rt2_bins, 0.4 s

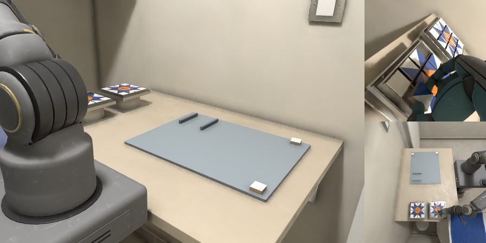R 342 408 69, 0 0 -100, 100 -1 0, 12, tips 14 22 91, 14 56 92, 5 37 53. Base. Camera -129 -400 346, 74 57 -36, 62 -78 3

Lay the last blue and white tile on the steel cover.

0 128 128 125 128 128 128 217 128 123 130 127 135 130 128 128 128 128 128 128
